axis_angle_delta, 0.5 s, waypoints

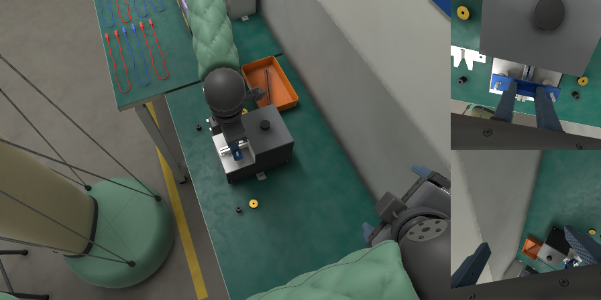R 898 -269 329, 22 56 -80, -61 -56 -56, 110. L 638 -11 124, 0 0 -100, 28 -96 0, 27. Base. Camera 666 -416 836, -6 47 -88, 99 -6 -10

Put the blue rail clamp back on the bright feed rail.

right position: 0.0 0.0 0.0
left position: 0.0 0.0 -1.4; gripper: 0.0
base: 0.0 0.0 0.0
